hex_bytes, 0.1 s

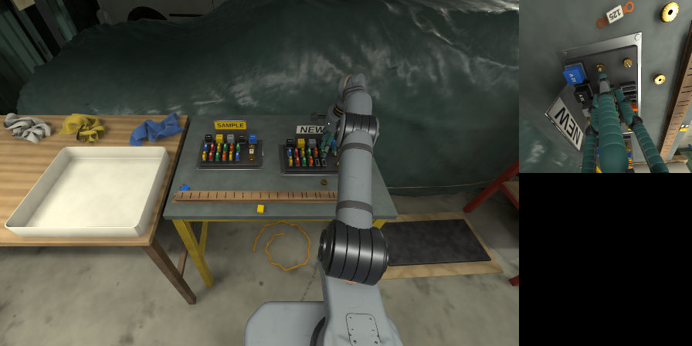R 276 694 735, -4 99 10, 50 11 -86, 41. Base. Head 0 49. Camera 755, 0 75 66, 100 0 0

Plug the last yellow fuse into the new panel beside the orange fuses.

8047F67D48008008009E1800800800800800
